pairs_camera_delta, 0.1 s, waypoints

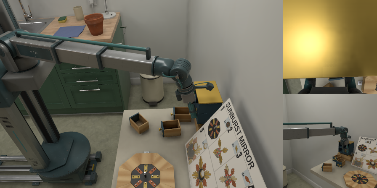R 229 78 966, 35 74 57, -6 62 -78, 34. Camera 1619, -9 -78 -62

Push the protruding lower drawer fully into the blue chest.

position x=-13 y=-1 z=+0 rotation rx=+0.3 ry=-0.4 rz=-0.7
